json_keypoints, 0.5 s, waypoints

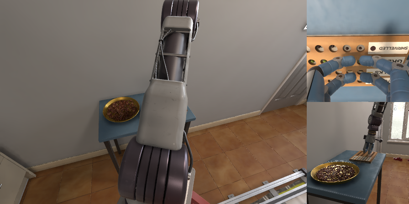R 332 -578 39, 12 -16 -98, 79 62 0, 6, tips 18 -11 131, 18 11 130, -18 11 131, -18 -11 131. Head -69 42. Camera 173 112 707, 27 -70 -67, -93 -36 0
{"arm": {"points": [318.0, -559.0, 156.6, 322.0, -585.7, 38.9, 342.4, -569.6, 38.9], "thumb": [18.4, -11.3, 130.7], "index": [18.4, 10.7, 130.1], "middle": [-18.4, 11.0, 130.8], "ring": [-18.4, -11.2, 130.9]}, "head": [-1.198, 0.727]}

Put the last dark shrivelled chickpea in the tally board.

{"arm": {"points": [481.4, -461.3, 163.8, 478.2, -487.8, 46.2, 502.5, -478.8, 46.3], "thumb": [18.4, -11.4, 130.8], "middle": [-18.4, 11.2, 130.7]}}
